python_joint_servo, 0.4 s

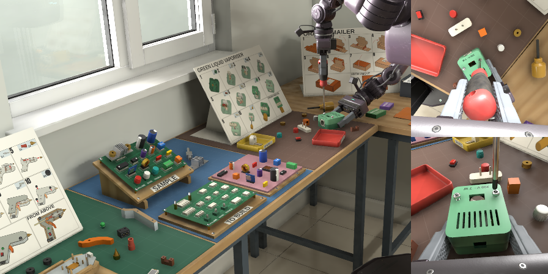R joints 61 46 -121 84 13 25 -125, 454 -67 758, 20 87 -45, 97 -23 -1, 66. L joints 119 -4 -129 86 -50 31 44, 488 -39 955, -1 0 -100, 67 -74 0, 33. Torso joints 743. Base. Camera -827 1508 1478, 75 -56 -36, -62 -78 -6
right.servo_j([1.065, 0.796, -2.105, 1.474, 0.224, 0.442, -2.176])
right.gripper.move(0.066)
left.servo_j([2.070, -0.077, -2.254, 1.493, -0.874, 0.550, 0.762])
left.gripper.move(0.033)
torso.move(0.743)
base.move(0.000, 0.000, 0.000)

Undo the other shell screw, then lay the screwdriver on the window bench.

right.servo_j([1.067, 0.798, -2.106, 1.477, 0.222, 0.441, -2.175])
right.gripper.move(0.056)
left.servo_j([2.076, -0.088, -2.263, 1.480, -0.859, 0.565, -0.113])
left.gripper.move(0.023)
torso.move(0.742)
